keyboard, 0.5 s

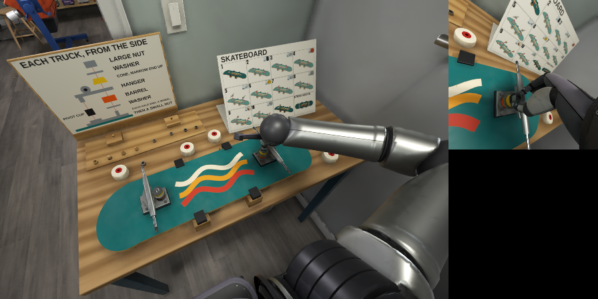R 130 510 410, -1 100 -2, 30 2 95, 5, tips 13 27 104, 13 52 105, 6 37 53, -8 35 47. Base. Head -25 52. Camera 635, 0 79 62, 100 0 0

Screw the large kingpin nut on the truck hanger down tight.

> s1 e56 x5 thumb -1 1 0 ring -1 1 0
